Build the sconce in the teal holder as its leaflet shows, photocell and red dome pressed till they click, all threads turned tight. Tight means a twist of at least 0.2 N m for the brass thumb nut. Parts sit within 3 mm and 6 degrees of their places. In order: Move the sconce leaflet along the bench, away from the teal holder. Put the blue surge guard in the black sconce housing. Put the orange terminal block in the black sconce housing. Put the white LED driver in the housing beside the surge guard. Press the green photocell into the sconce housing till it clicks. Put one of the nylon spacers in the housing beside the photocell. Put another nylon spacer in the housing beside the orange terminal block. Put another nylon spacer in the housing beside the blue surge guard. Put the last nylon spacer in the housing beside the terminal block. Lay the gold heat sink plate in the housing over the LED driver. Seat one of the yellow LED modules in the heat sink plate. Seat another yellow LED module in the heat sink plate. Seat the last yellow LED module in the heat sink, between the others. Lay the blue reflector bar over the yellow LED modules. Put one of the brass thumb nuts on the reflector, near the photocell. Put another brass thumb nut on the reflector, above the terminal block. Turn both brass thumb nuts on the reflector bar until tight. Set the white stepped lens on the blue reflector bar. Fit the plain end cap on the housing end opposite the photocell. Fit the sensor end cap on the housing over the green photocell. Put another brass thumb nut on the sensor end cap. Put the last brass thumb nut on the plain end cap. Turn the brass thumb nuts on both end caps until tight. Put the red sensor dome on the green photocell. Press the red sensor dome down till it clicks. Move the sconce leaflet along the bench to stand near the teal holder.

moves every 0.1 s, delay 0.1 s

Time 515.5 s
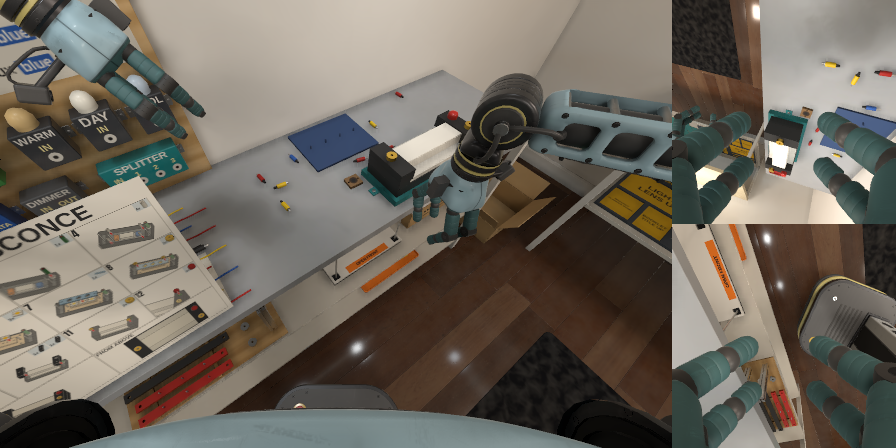C556 R543606316490599496534500406034t519475631i519525631m481525631r481475630e612544273 L445560330551586508440528575045t519530631i519470631m481470631r481530631e382541264 E500555

B461553500
B463550500
B465547500
B466545500
B468542500
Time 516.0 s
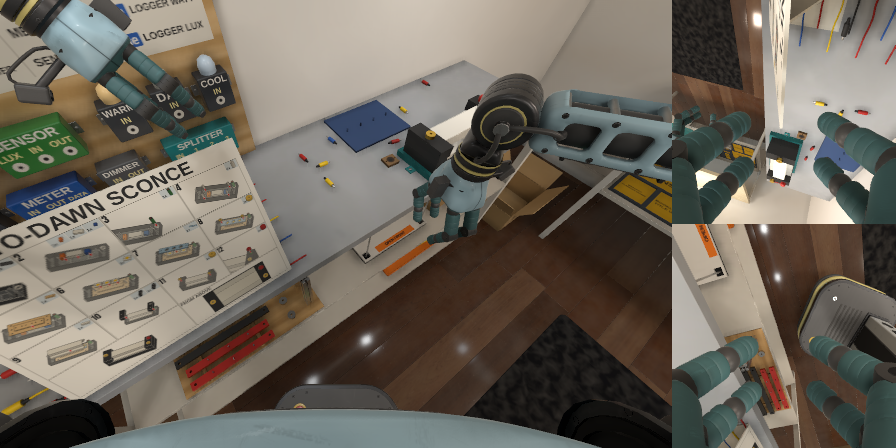C555 R543606316490599496534500406034t519475631i519525631m481525631r481475630e612544273 L445560330551586508440528575045t519530631i519470631m481470631r481530631e382541264 E500555

B471539500
B474535500
B476532500
B479528500
B482524500
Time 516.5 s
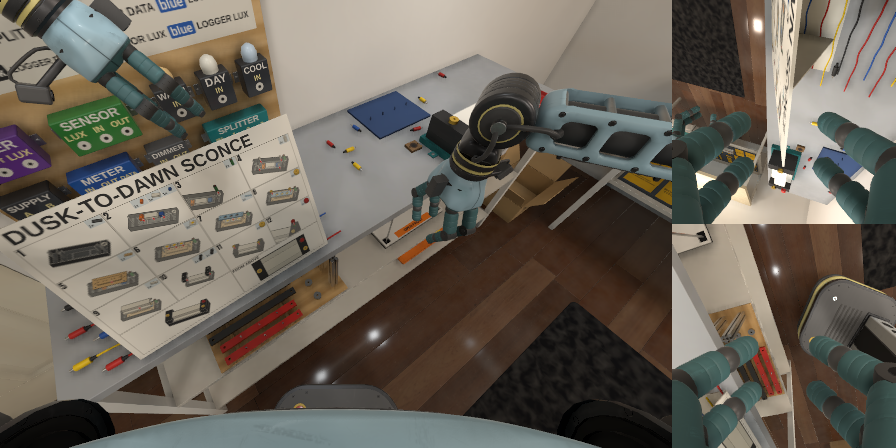C555 R542606317490599497534500406034t519475631i519525631m481525631r481475630e609544276 L444560331550586508440528575045t519530631i519470631m481470631r481530631e380542266 E500555

B485520500
B487517500
B490513500
B494509500
B497504500
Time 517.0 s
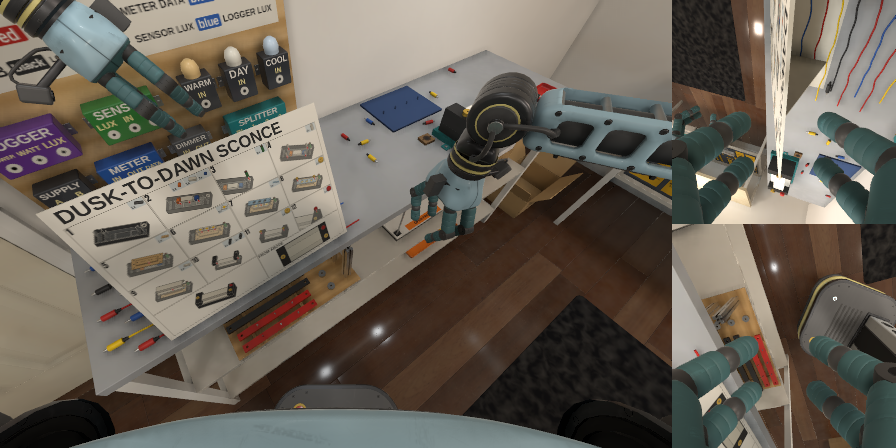C555 R541606317490599496534500406034t519475631i519525631m481525631r481475630e610544276 L443560332551586508440528575045t519530631i519470631m481470631r481530631e381542266 E500555

hold
hold
hold
hold
hold
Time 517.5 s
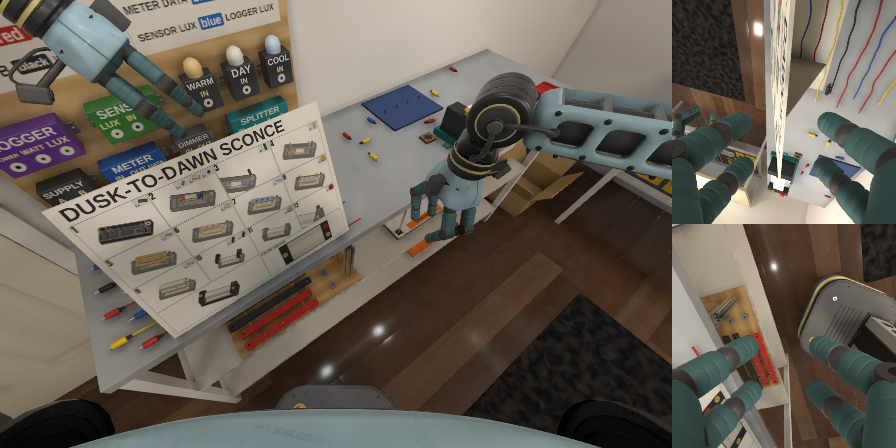C555 R541606317490599496534500406034t519475631i519525631m481525631r481475630e609544275 L443560331550586508440528575045t519530631i519470631m481470631r481530631e380542265 E500555

hold
hold
hold
L503508498t500494499i500505500m500505500r500495500
L504517497
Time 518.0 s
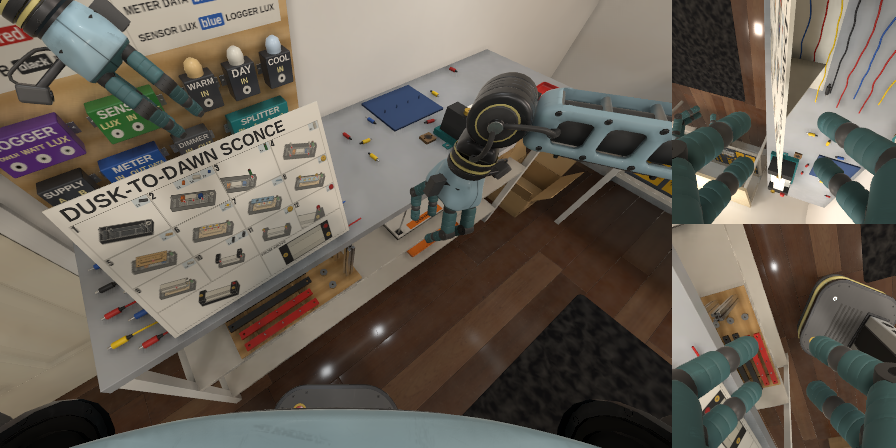C555 R541606317490599496534500406034t519475631i519525631m481525631r481475630e609544275 L443560331550586508440528575045t519530631i519470631m481470631r481530631e380542265 E500555

L506525496t500495500m500505500r500495500
L506528496500499501500t500496500i500505500m500505500r500495500
L507528494t500498500
L507527493t500491497i500514496m500514496r500486496
L506525492t500497499i500505499m500505499r500495499
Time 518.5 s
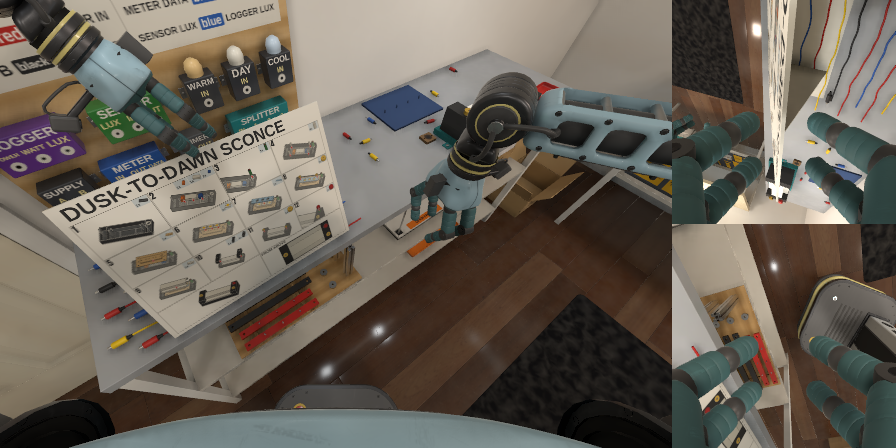C555 R541606317490599496534500406034t519475631i519525631m481525631r481475630e609544275 L446570330550586508439528575031t519523631i519476631m481476631r481524631e379545264 E500555

L505521492t500491498i500513496m500513496r500487496
L503514494t500504502i500495502m500495502r500505502
hold
hold
hold
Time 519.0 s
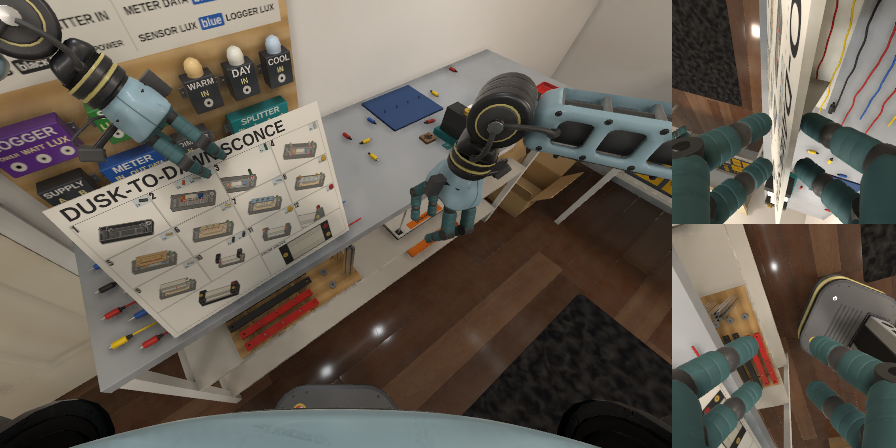C555 R541606317490599496534500406034t519475631i519525631m481525631r481475630e609544275 L447578328550586509439528575022t519520631i519482630m481482630r481518630e378547262 E500555

hold
L500499499t500495500i500505500m500505500r500495500
L500499499500501500500i500505500r500495500
Lt500495500i500505500m500505500r500495500
Lt500495500i500505500m500505500r500495500
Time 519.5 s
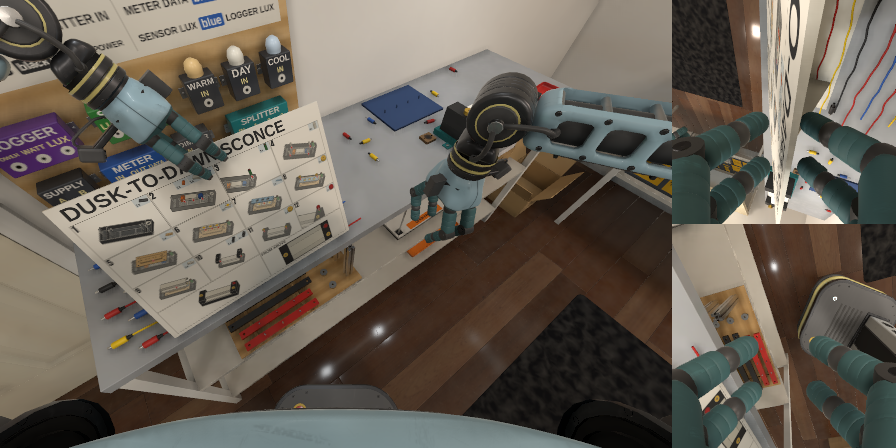C555 R541606317490599496534500406034t519475631i519525631m481525631r481475630e609544275 L447578328550586508440528575019t519518631i519482631m481483631r481517631e378547262 E500555

Lt500495500i500505500m500505500r500495500
Lt500495500i500505500m500505500r500495500
Lt500495500i500505500m500505500r500495500
Lt500495500i500505500m500505500r500495500
Lt500495500i500505500m500505500r500495500
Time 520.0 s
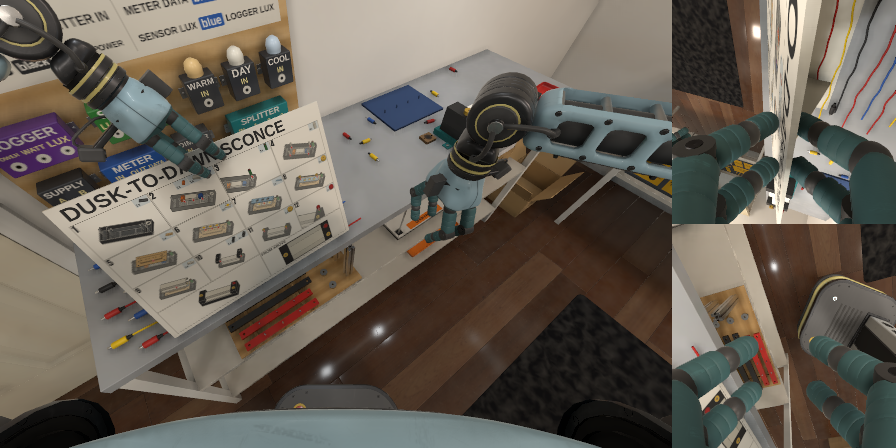C555 R541606317490599496534500406034t519475631i519525631m481525631r481475630e609544275 L447578328550586508440528575005t519510631i519489631m481490631r481510631e378547262 E500555

Lt500495500i500501500m500503500r500495500
Lt500496498i500507497m500507497r500493497
Lt500486492i500522488m500522487r500479488
Lt500479486i500534476m500534476r500468477
L500500499500499500500t500477484i500536473m500536472r500466473
Lm500535473
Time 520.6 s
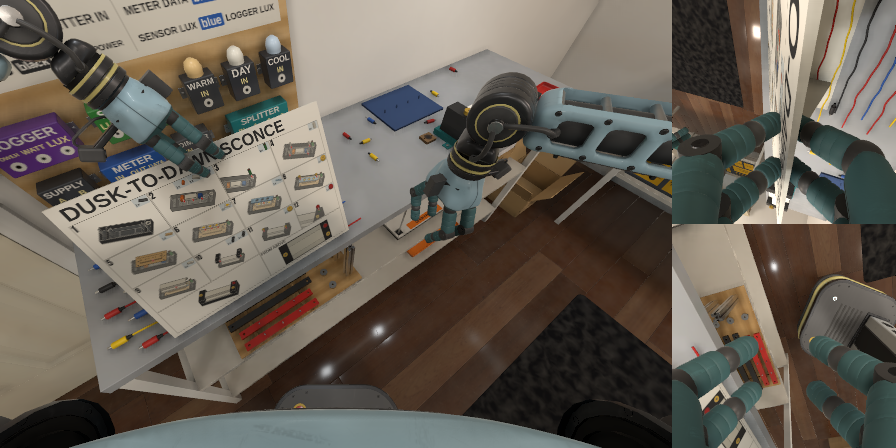C555 R541606317490599496534500406034t519475631i519525631m481525631r481475630e609544275 L447578328550586508440528575000t519506630i519492630m481493630r481506630e378547262 E500555

hold
Lt500478486m500535474
hold
L500499499
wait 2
L504497494502500501500
L507494489504500503500
L511492484506500505500
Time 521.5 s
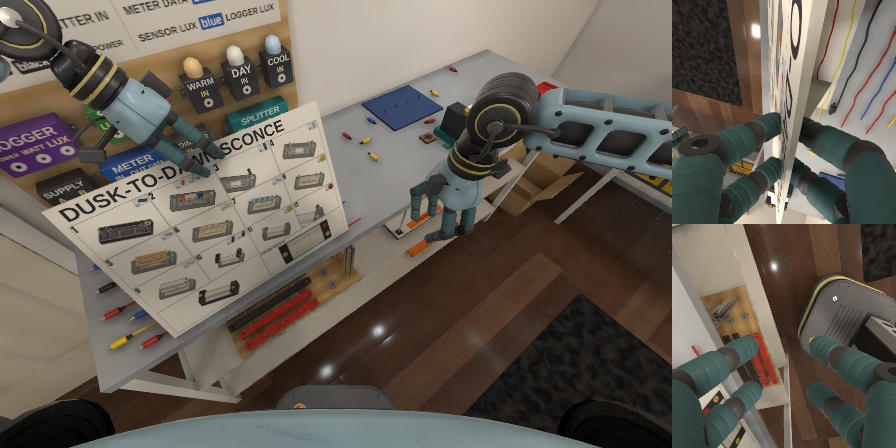C555 R541606317490599496534500406034t519475631i519525631m481525631r481475630e609544275 L448578327549586509439527575000t519505630i519493630m481493630r481506630e378547261 E500555

L512492482507500505500
L512490482507500505500
L511488484506500504500
L507484489504500503500
L504479494
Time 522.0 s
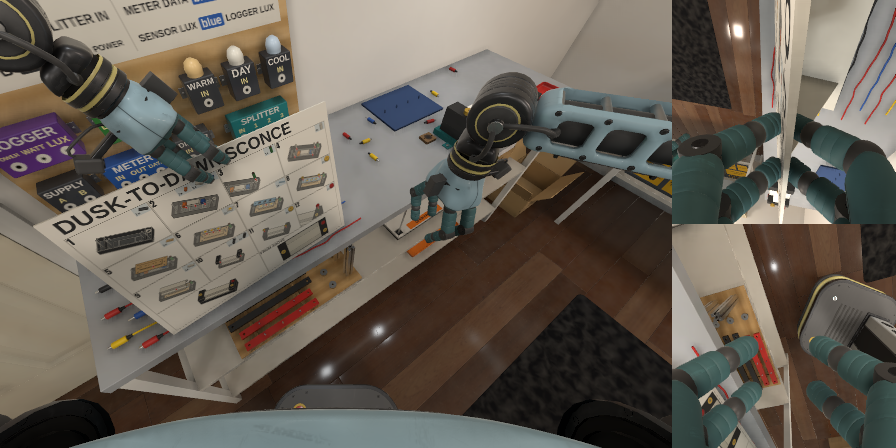C555 R541606317490599496534500406034t519475631i519525631m481525631r481475630e609544275 L452574321543588518438515577000t519505630i519493630m481493630r481506630e376546259 E500555

L500472499
L499467501
L498462503
L497460504e508484510
L497458504
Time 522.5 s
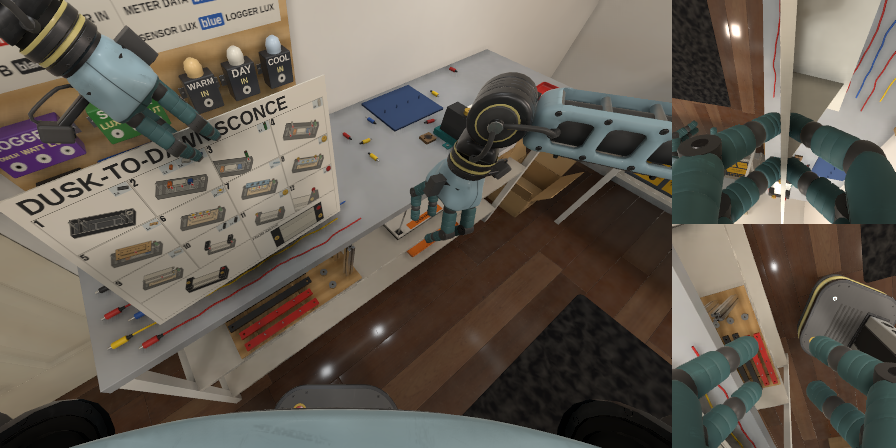C555 R541606317490599496534500406034t519475631i519525631m481525631r481475630e609544275 L452562321543589518438514577000t519505630i519493630m481493630r481505630e378543261 E500555

L496457504
L497457503
L497459504
L497463503
L498469503
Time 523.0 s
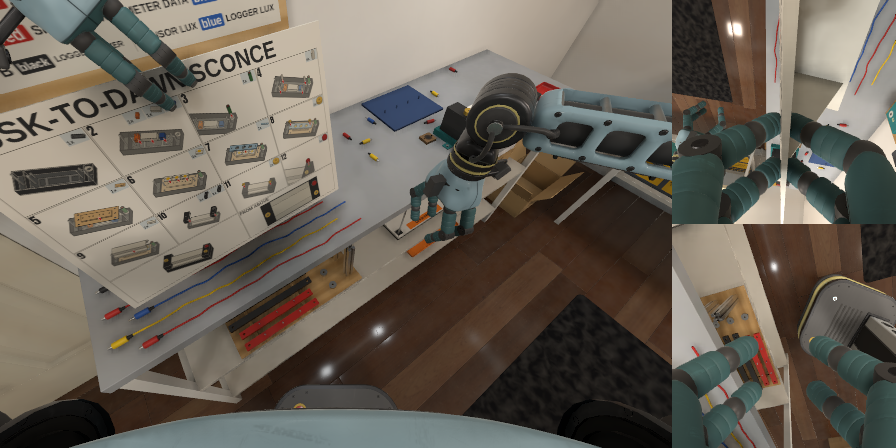C555 R541606317490599496534500406034t519475631i519525631m481525631r481475630e609544275 L450544324543589518438514577000t519505630i519493630m481493630r481505630e382536265 E500555

L499480501
hold
hold
hold
hold
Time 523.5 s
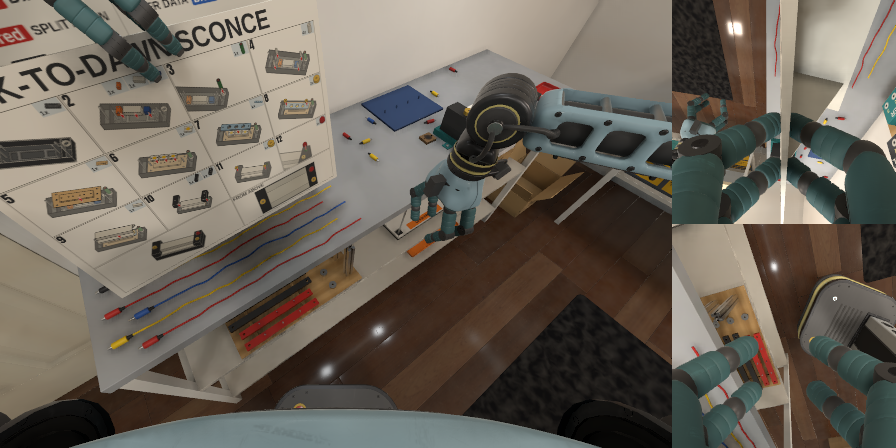C555 R541606317490599496534500406034t519475631i519525631m481525631r481475630e609544275 L450538324543589518438514577000t519505630i519493630m481493630r481505630e384533268 E500555

B501499500
B502497500
B505493500
B508489500
B511485500
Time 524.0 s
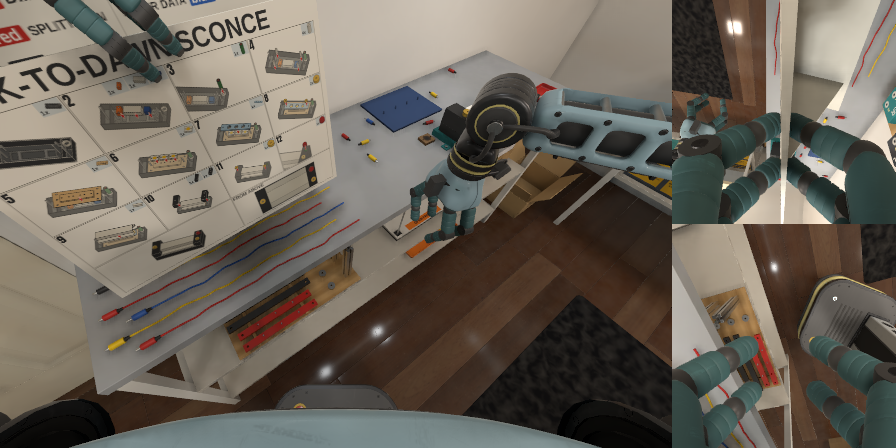C555 R541606317490599496534500406034t519475631i519525631m481525631r481475630e609544275 L450538325543588518438514577000t519505630i519493630m481493630r481505630e384533268 E500555

B514482500
B517478500
B520474500
B522470500
B524467500
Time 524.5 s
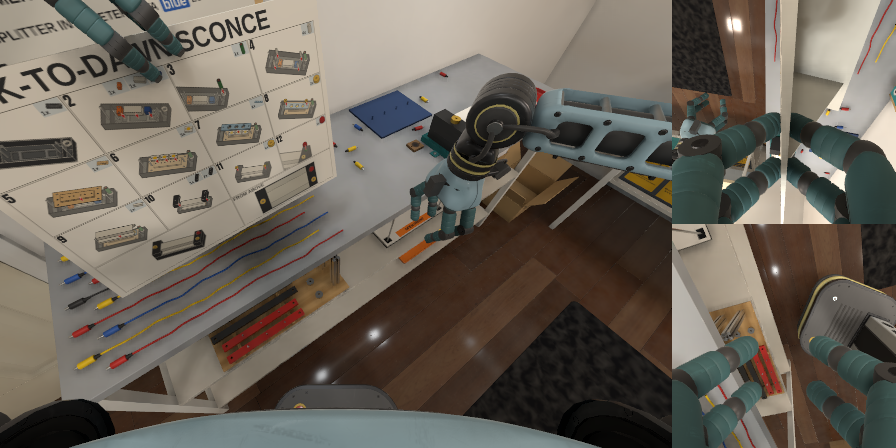C555 R541606317490599496534500406034t519475631i519525631m481525631r481475630e608544274 L450538325543588518438514577000t519505630i519493630m481493630r481505630e383533267 E500555

B526464500
B529461500
B532458501
B534455500
B535453500
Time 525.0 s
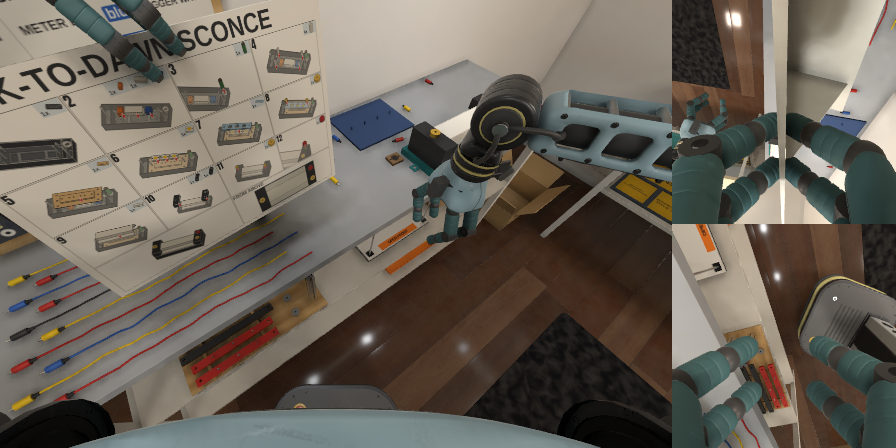C556 R543606316490599496534500406034t519475631i519525631m481525631r481475630e610544271 L451538323543588518438514577000t519505630i519493630m481493630r481505630e384532264 E500555

B537450500
Lt500479487m500535473r500466473 B539448500
B541446500
B542445499
B543443499
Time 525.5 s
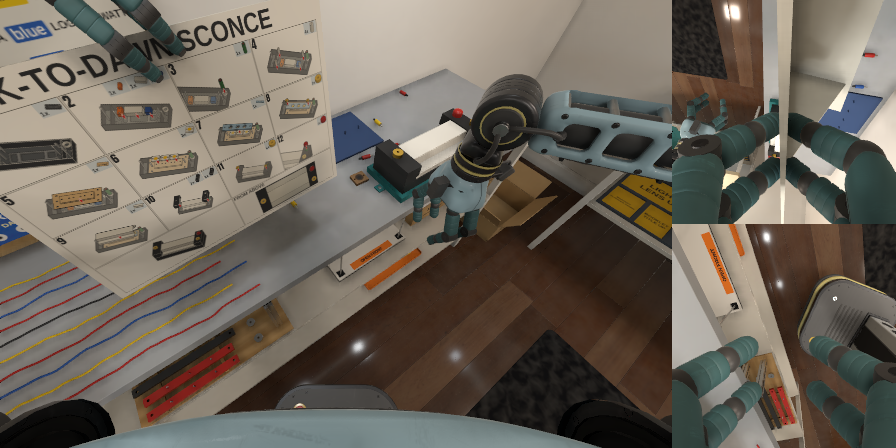C556 R543606316490599496534500406034t519475631i519525631m481525631r481475630e609544270 L451538323543588518438514577000t519505630i519493630m481493630r481505630e383532264 E500555

B544441500
B545439500
B546438500
B546438500
B547438500
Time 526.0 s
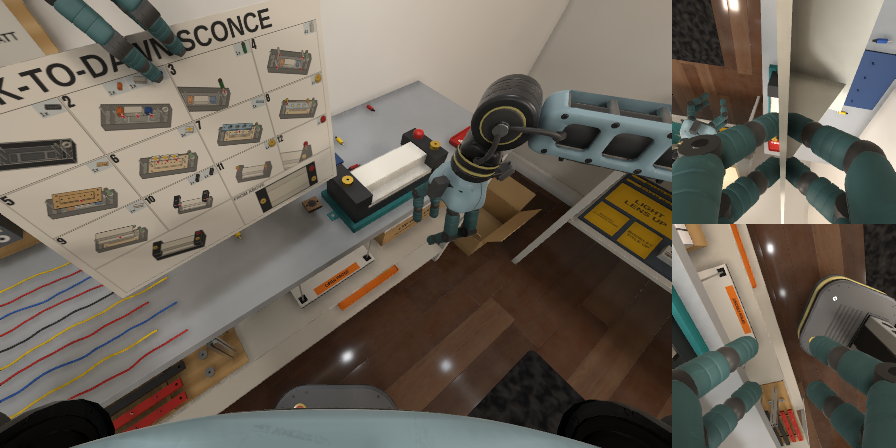C555 R542606316490599496534500406034t519475631i519525631m481525631r481475630e608544270 L451538323543589518438514577000t519505630i519493630m481493630r481505630e383532264 E500555

B547437500
B547437500
B546437500
B546438500
B546438500
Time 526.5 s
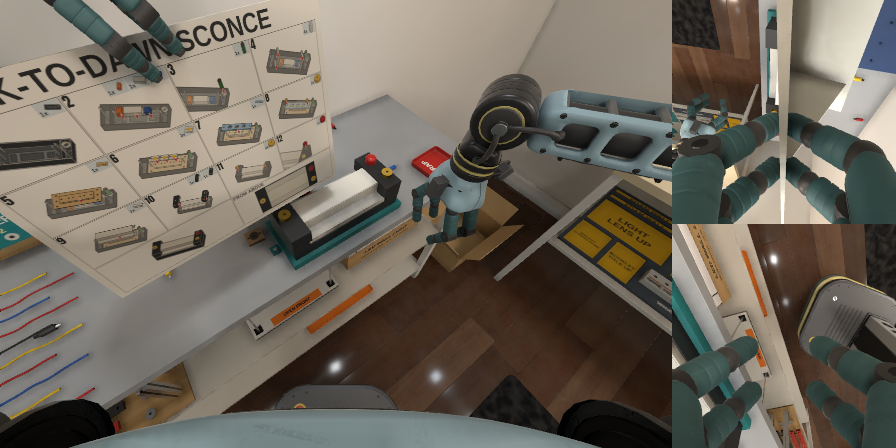C555 R542606316490599496534500406034t519475631i519525631m481525631r481475630e608544271 L451538323543589518438514577000t519505630i519493630m481493630r481505630e382532264 E500555

B546439500
B545440500
B543442500
B542443500
B541445500
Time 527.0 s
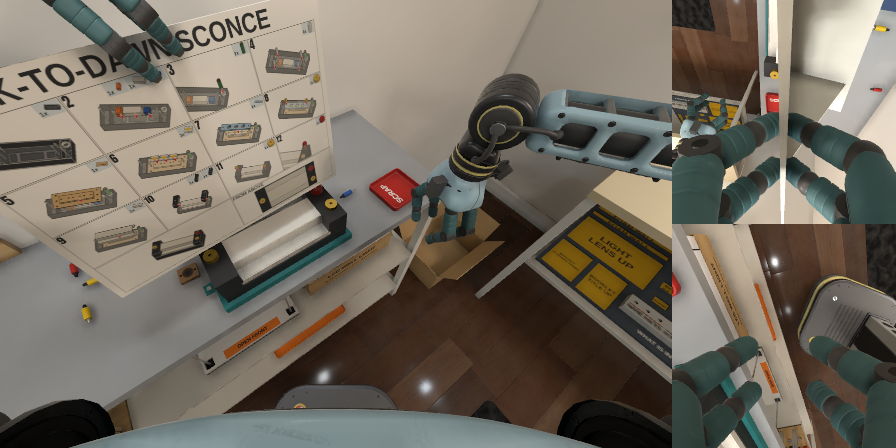C555 R542606316490599496534500406034t519475631i519525631m481525631r481475630e607544271 L450538324543589518438514577000t519505630i519493630m481493630r481505630e382532264 E500555

B540447500
B538450500
B536452500
B534454500
B533457500
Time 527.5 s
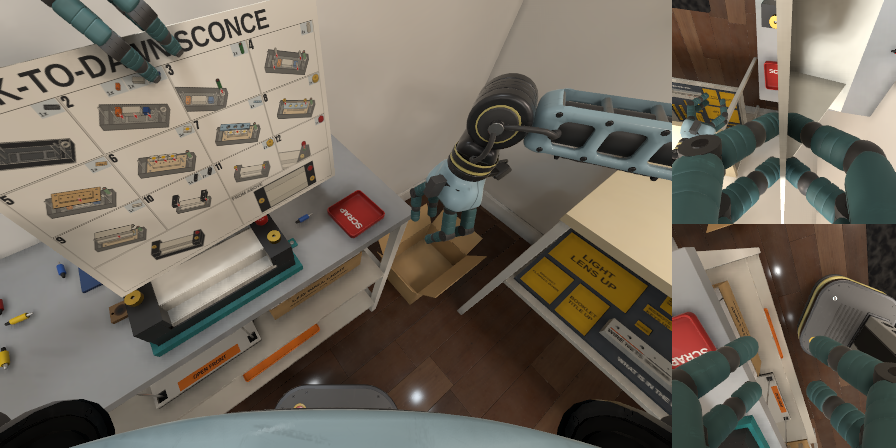C555 R541606317490599496534500406034t519475631i519525631m481525631r481475630e607544273 L450538324543589518438514577000t519505630i519493630m481493630r481505630e382533265 E500555

B531460500
B528463500
B525466500
B523470500
B521473500
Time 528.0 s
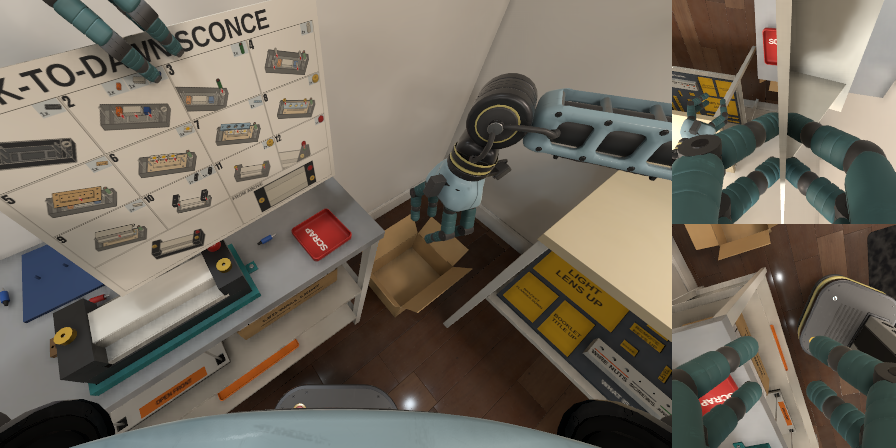C555 R541606317490599496534500406034t519475631i519525631m481525631r481475630e607544273 L450538324543589518438514577000t519505630i519493630m481493630r481505630e382533266 E500555

B518477500
B515480500
B512484500
Lt500480488m500536472 B509487500
B506491500
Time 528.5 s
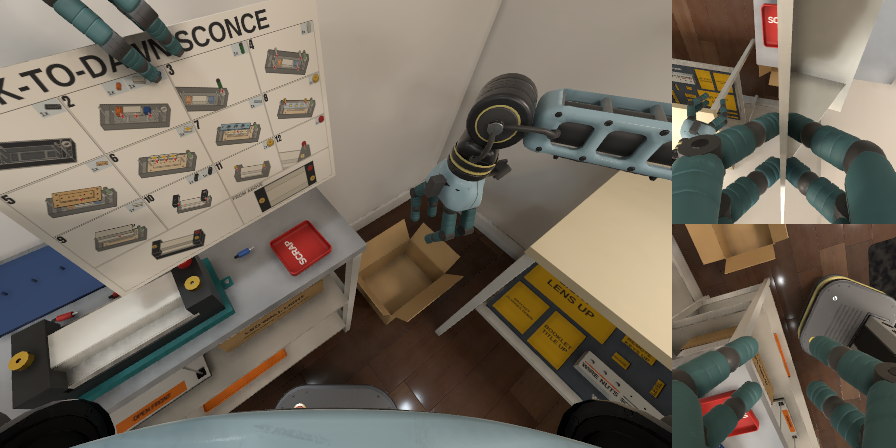C555 R541606317490599496534500406034t519475631i519525631m481525631r481475630e608544274 L450538324543589518438514577000t519505630i519493630m481493630r481505630e383533267 E500555

B504495500
hold
hold
hold
hold
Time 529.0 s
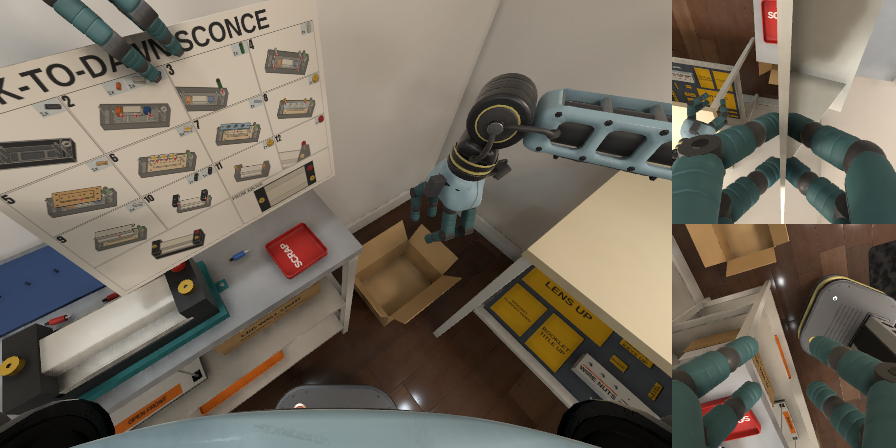C555 R541606317490599496534500406034t519475631i519525631m481525631r481475630e609544275 L450538324543589518438514577000t519505630i519493630m481493630r481505630e384533267 E500555

hold
L495499505
L489498512500501500500
L482498519500502500500
L478499523
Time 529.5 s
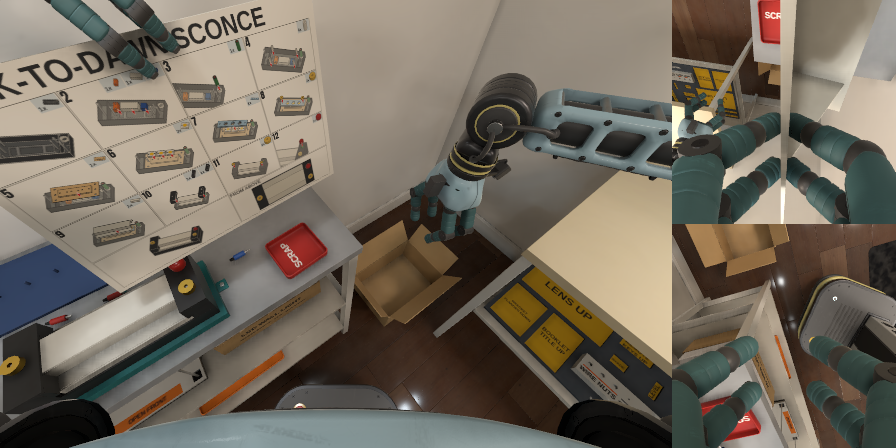C555 R541606317490599496534500406034t519475631i519525631m481525631r481475630e609544275 L448538327543588518438515577000t519505630i519493630m481493630r481505630e384533268 E500555

L475500527501503500500
L474504529501503500500
L475513527
L479524523501502500500
L485535515
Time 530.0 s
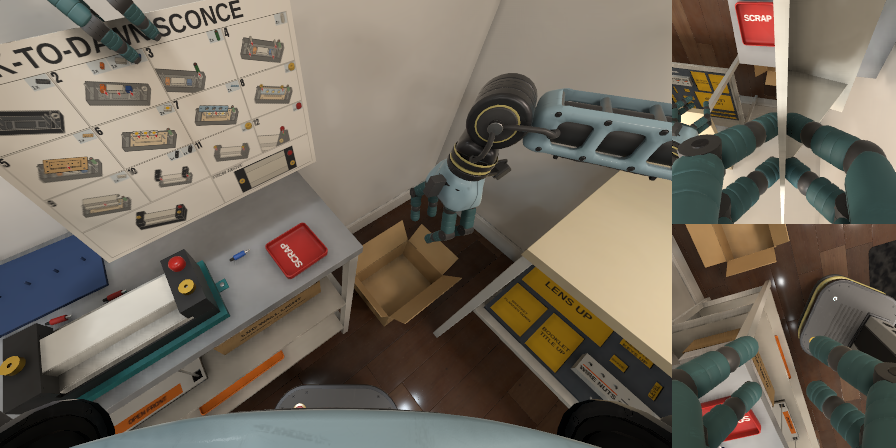C555 R541606317490599496534500406034t519475631i519525631m481525631r481475630e609544275 L437540339544588516442515580000t519505630i519493630m481493630r481505630e387534271 E500555

L492542507
L497544501
L499543499
L500539498
L501535498
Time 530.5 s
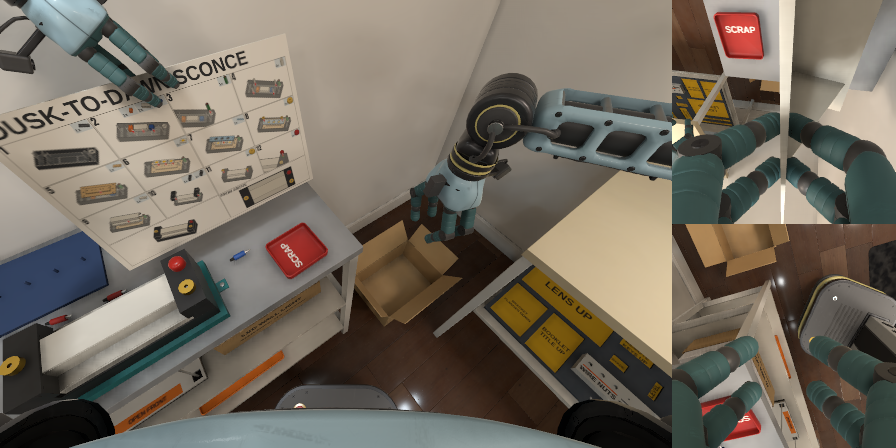C555 R541606317490599496534500406034t519475631i519525631m481525631r481475630e609544275 L434559342544588516442514580000t519505630i519493630m481493630r481505630e383541269 E500555

L501530498
L500525498
L500520498
L500515499
L497510503499500499500
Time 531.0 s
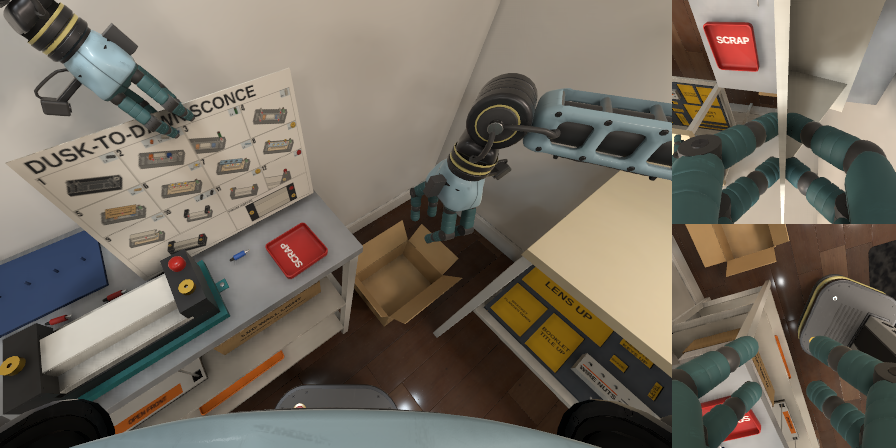C555 R541606317490599496534500406034t519475631i519525631m481525631r481475630e609544275 L434571342544588516442514580000t519505630i519493630m481493630r481505630e380546266 E500555

L494506508497499498500
L491504513495499497500
L490503514495499497500e509497513
L489504515495499497500
L489504514495498497500
